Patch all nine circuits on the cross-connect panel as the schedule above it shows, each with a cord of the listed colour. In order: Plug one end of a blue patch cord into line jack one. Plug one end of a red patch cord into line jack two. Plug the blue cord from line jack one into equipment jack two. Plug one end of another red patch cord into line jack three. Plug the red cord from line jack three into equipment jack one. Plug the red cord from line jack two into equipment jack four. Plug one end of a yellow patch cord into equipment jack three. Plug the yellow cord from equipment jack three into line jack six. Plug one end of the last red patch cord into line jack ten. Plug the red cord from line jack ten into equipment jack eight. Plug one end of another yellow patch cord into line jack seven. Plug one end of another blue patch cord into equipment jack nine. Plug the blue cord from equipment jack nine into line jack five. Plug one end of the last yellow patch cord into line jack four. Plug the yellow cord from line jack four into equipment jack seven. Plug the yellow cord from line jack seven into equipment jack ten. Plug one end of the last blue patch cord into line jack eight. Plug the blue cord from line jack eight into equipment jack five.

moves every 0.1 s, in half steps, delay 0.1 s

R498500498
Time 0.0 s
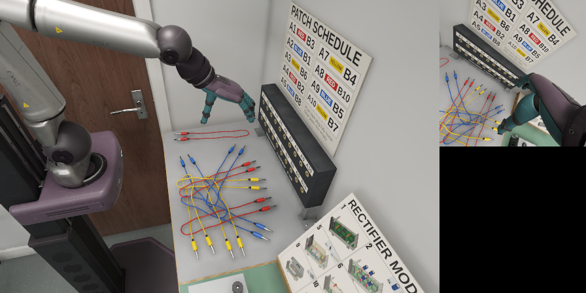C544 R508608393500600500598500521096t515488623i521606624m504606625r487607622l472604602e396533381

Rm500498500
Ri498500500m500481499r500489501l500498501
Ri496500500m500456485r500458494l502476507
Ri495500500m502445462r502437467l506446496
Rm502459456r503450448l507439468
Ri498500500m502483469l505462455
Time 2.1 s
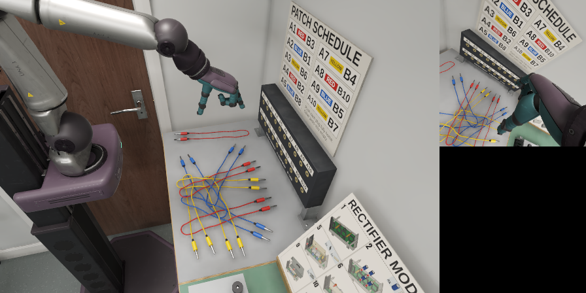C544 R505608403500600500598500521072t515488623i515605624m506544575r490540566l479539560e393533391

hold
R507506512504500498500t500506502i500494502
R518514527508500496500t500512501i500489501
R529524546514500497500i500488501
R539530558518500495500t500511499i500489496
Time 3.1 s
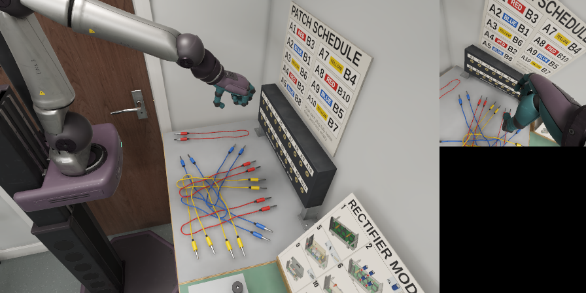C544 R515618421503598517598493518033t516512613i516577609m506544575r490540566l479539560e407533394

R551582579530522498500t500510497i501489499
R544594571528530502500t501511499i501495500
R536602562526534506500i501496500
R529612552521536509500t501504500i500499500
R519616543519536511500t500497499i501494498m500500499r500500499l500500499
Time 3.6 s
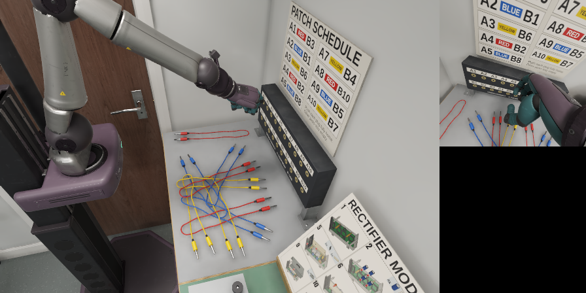C544 R526635438508593536600492500012t517528606i518566608m506544574r490540566l479539560e427537398

R510620535515538513500t500498500i500499500m501500500r500499500l500500499
R500622530511538515500t500500499i500498499m500500499r500500499
R490626525507536516500t501509497i501493497m500500498r500500498l500500498e582554543
R485626521503534518500t500502500i500498500m499500500r499500500l500500501e577558547
R481626519501530518500t500506498i501495498m500500499r500500499l500500499e571562546
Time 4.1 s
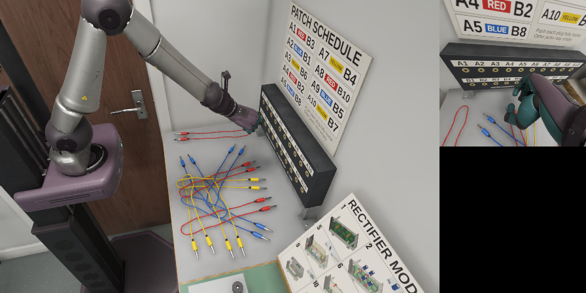C544 R529661446509590543596503473008t518530605i518561606m506543573r490540565l479539558e447547404

R479622521499524516500t500498502i499505502m500500502r500500501l500500501e567566550
R479616521499520514500r500500501
R483604523499516510500t500497502
R487592523500510508500
R493580524500506506500
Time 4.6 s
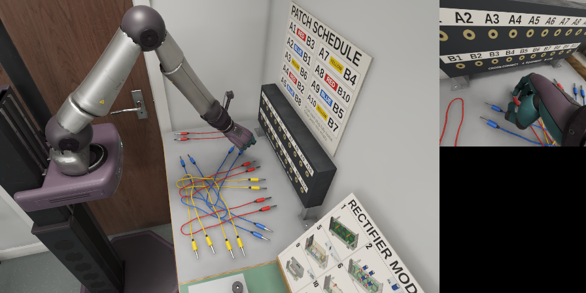C544 R525686451506590542589514457007t518531606i518563607m506543574r490540566l478539559e461560413

R497566524
R499552520500502500500
R499532514
hold
hold
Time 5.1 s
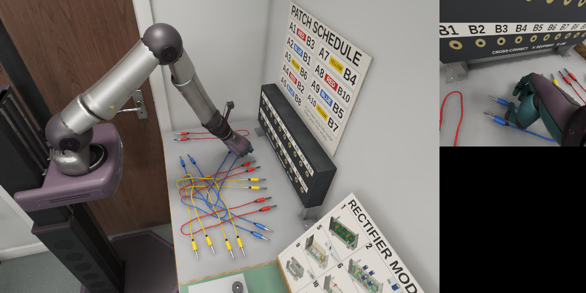C544 R524700456505591542587516454008t518531606i518563607m506543574r490540566l478539559e468571417

hold
hold
hold
R498498496
R498498494
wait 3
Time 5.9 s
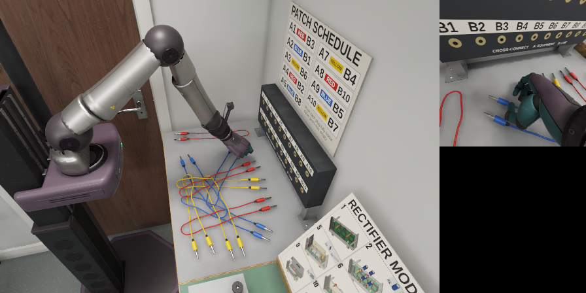C544 R524700456506591542587516454008t518531606i518563607m506543574r490540566l478539559e468571417

R500510504
R502522508
R501532514500502500500
R503534514
R501532512
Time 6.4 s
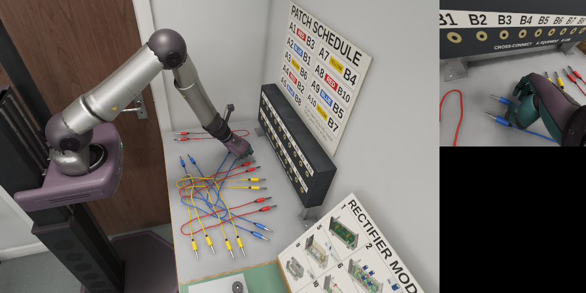C544 R525704458506591542587516454008t518531606i518563607m506543574r490540566l478539559e470574418

R502528508
R498522504
R498516502
R498510500
R498504498500500500500
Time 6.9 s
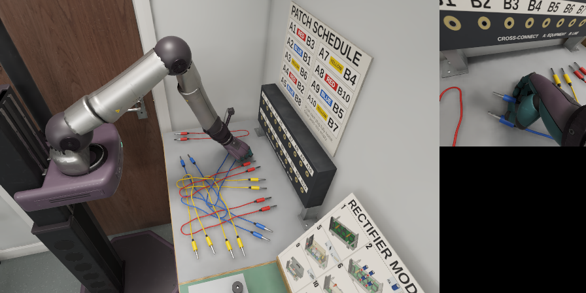C544 R525710459506591541587516453008t518531606i518563607m506543574r490540566l478539559e472579420

hold
hold
Rt500505500i501496501
hold
Ri500495500
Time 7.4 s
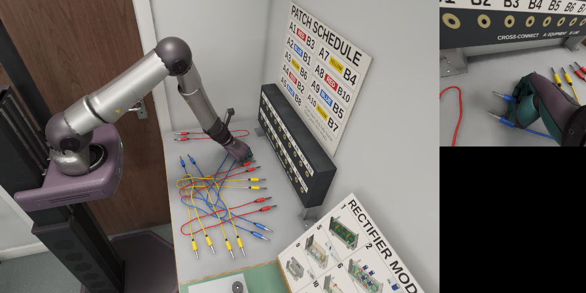C544 R525710459506591541587516453005t518533607i518562608m506543574r490540566l478539559e473580420

Rt500501500i500495500
Rt500503497i500495497m500500499r500500499
Rt501510494i502490494m500500497r500500497l501500498
R498496498t502515490i503486490
R500476498m500500497r500500497l501501497
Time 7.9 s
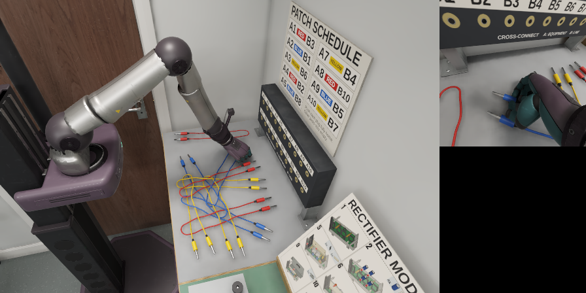C544 R525710459506591541587516453001t518535606i518558607m506543572r490540564l479539558e473580421

R500454500500502500500t501512494i502488494m500500497r500500497
R498430504500508500500t500507497i500492496m500500497l501500498
R493418512500518500500t500506497m500500497r500500497l500500498e451440519
R491418519498530500500m500500497l500500498e451448523
R488428531498542500500t501508497i502492496m500500497r500501497l500500498
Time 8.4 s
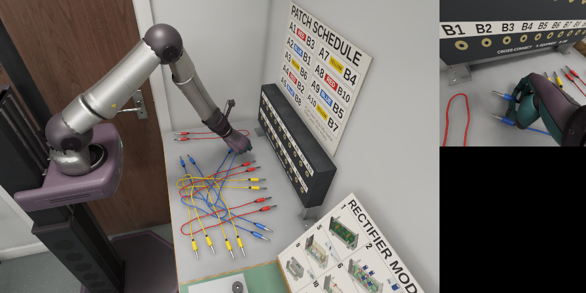C544 R525699461509591541584516448001t518535606i518558608m506543568r490540560l479540554e467572422

R484440541498554502500t501510496i502490495m500500497r500501497l500501498
R481448547498564502500t501511494i502489493m500500497l500501498
R481454547496570502500t501513493i502487492m500501498r500501498
R483458549496570504500t501514492i503486491l500501499
R489464547498564504500t502516491i503484490m500501499r500502499
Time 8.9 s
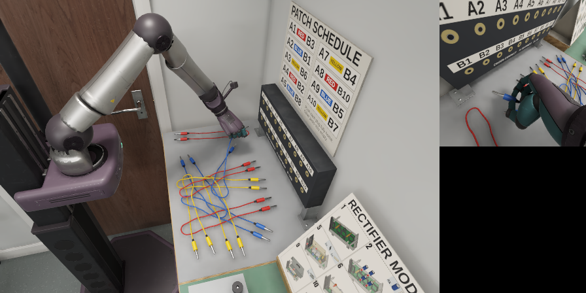C544 R523687469524592532556514418001t518535606i521558608m506544564r490541557l478541552e460568428

R499468544498554502500
R518474537498544502500
R534480532500532502500t501512493i502488492r499501499
R549488523500520502500t501507496i502492495m500501499l500500499
R551492515500510500500t500506497
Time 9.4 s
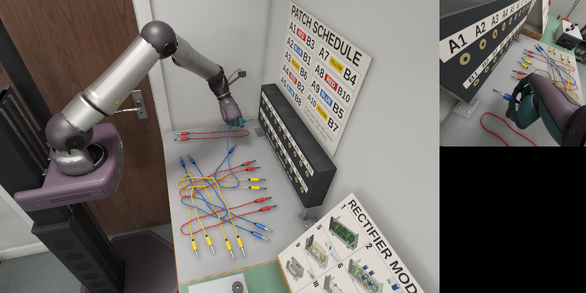C544 R526681478531593521524514404001t518535606i518558608m506545563r490543556l478542551e461575435

R538496506
Ri501493496
hold
hold
hold
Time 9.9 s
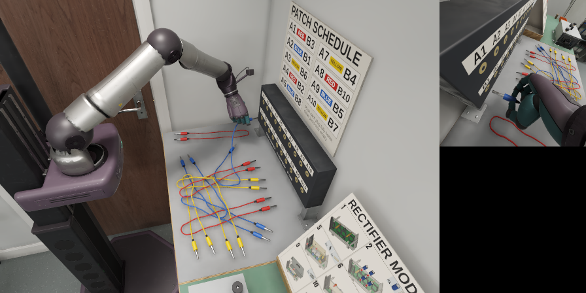C544 R532681479532593520521514403002t518535606i518558608m506546562r490543555l478542550e464580436

hold
R500498498
R508494498500502508500
R514492499499504514500
R518492499
R516496499500502508500
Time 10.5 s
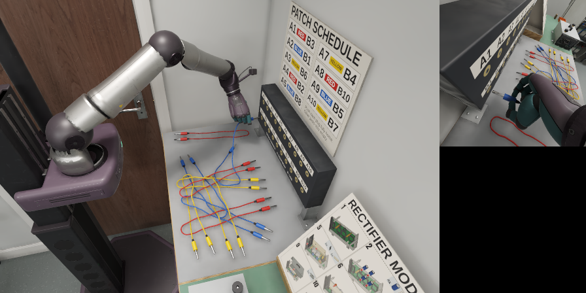C544 R533680479528594519519514403002t517535606i518558608m506546562r490543555l478542550e465581436

R514496501
R514496501
R518498501
R522498501
R516498501
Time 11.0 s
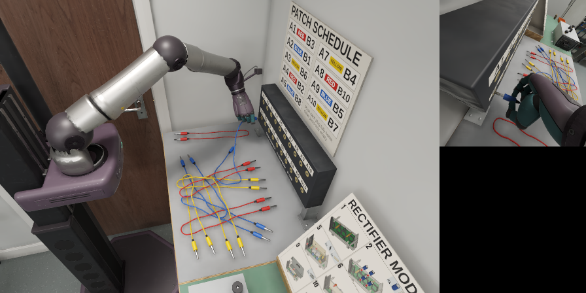C544 R537680480526595519519514403002t517535606i518558608m506546562r490543555l478542550e467585436

hold
Rt502509496i502491495m500499501l501500501
Rt502510495i502489494
Rt503512494i503488493
Rt503514493i503486491
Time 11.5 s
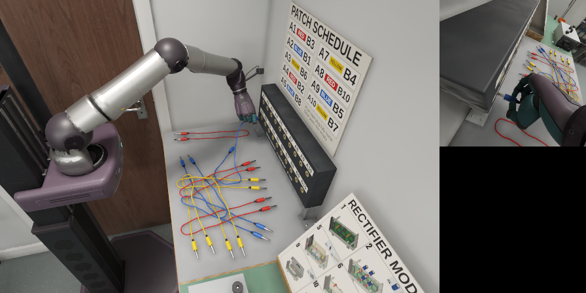C544 R538680480526595519519514403002t517535606i518558608m506545563r490543555l478542551e468587437

R504498500t504521487i503479485r500500501
R508496502500500498500t506527480i501474477
R510496503t507527480i505474477
R518496501t508529479i507473476
R526496502r500500499
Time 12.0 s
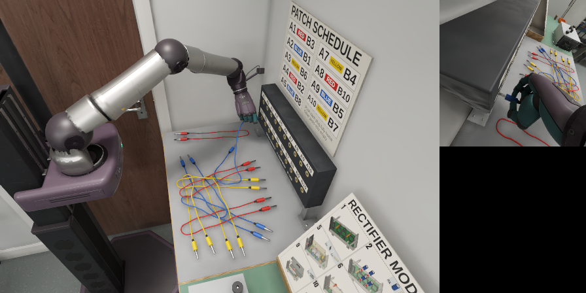C544 R539680481526595519519514403001t515536606i518558609m506545563r490543556l478542551e468587437

R528496502t508528479
R530494502
R536492504
R536492504
hold
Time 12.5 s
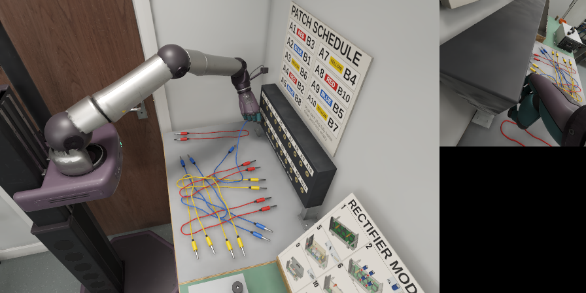C544 R543680482526595518518514403000t515537606i518559609m506545563r490543556l478542551e469592438

R514492499500500494500
R504494496503502488500
R496496494503502482500
R492496494503502480500e482464505
R492496492503502482500
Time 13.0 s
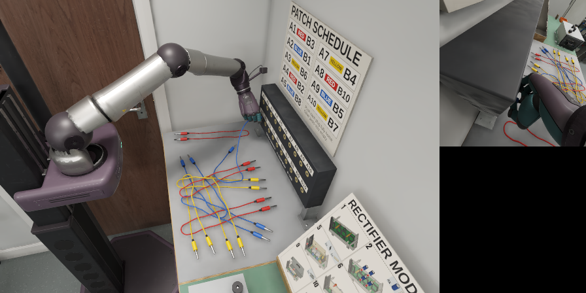C544 R544680482532593519518514403000t515537606i518559609m506545563r490543556l478542551e469591439

hold
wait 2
R496496494t506527479i507472477
hold
Rt504522485i505477484
Rt502508496i502491496
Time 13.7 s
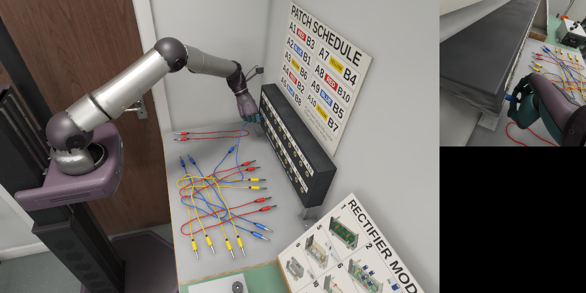C544 R544680482538590520519514403000t516537606i518559609m506545563r490543556l478542551e467587439

R498494496t500499500i500501500
R500494498t500497500i499504500
R498492500t500495501i499506499
R488476497t501495500i499505499m500499505r500498504l500499501
R476458493i500502499m500498507r500499503l501498505
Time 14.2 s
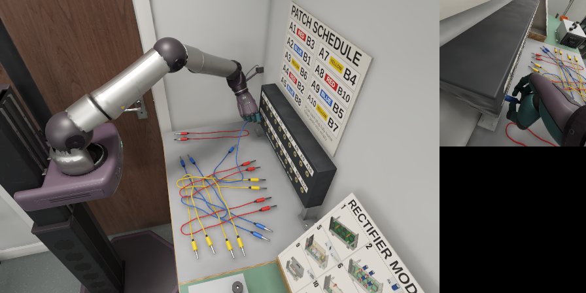C544 R544680482538590520518514403007t516532607i518563609m506545563r490543556l478542551e466587439

R465450478498498500500t501499499m500498507r500498507l500499504
R458460461494494500500t501500500m500500506r500500504l500499503
R454484437488490499500m500501504r500500504l500500502
R449510415482488497500m500501503r500500502
R444538393478484497500r500500502l501500502
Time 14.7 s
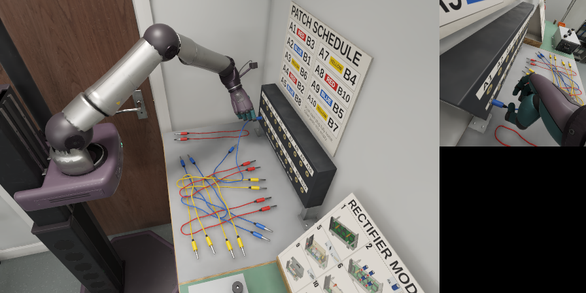C544 R536673475538591518522510403009t517530606i518564608m506543573r490541563l478540556e463576435

R441560378474480494500r500500502e478468493
R441572372472480494500l500500502
R445578377474480494500r500499501
R458580395478484495500r500499501l500500501
R475580418484488495500
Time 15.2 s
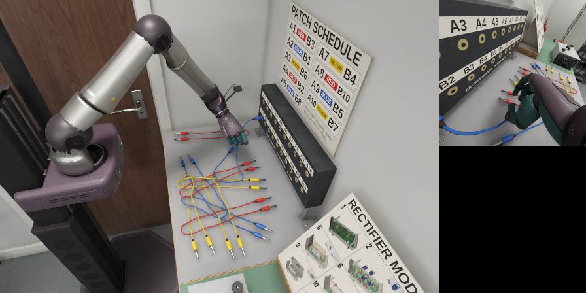C544 R526686450540591507535491407009t517530607i518564608m506544574r490541566l478540559e459570433

R493574448488492497500l501499501
R506566472
R509544486
hold
hold
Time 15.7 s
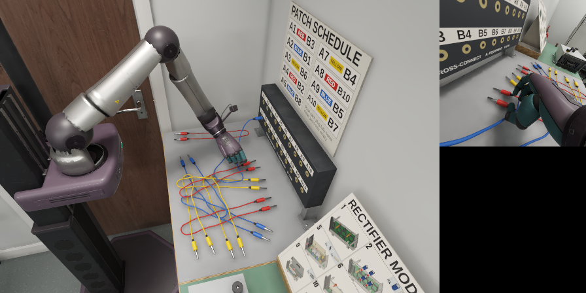C544 R525700441541591502539484409009t517530607i518564608m506544574r490540566l479539560e463579437

hold
hold
R502510500504500500500
R506522500506502500500
R508532500508502502500
R510534501508504502500
